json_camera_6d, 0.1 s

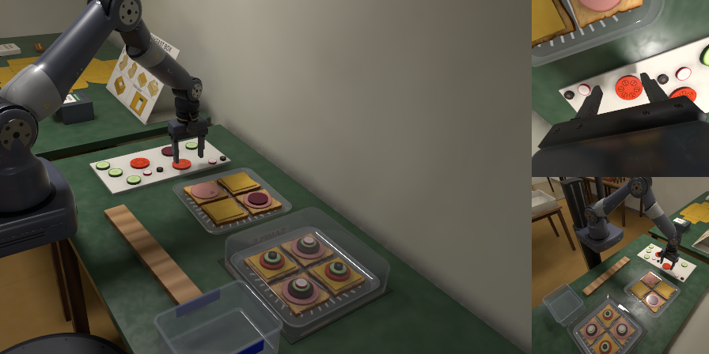R -239 -65 1526, -6 86 51, -84 23 -49, 71. Base. Camera 1599, 6 -86 -51
{"arm": {"position": [-0.239, -0.065, 1.526], "rotation": [0.535, 0.457, -0.711, -0.842, 0.226, -0.489], "gripper": 0.071}, "base": [0.000, 0.000, 0.000]}

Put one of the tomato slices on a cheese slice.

{"arm": {"position": [-0.261, -0.074, 1.539], "rotation": [0.535, 0.462, -0.707, -0.842, 0.225, -0.489], "gripper": 0.071}, "base": [0.000, 0.000, 0.000]}
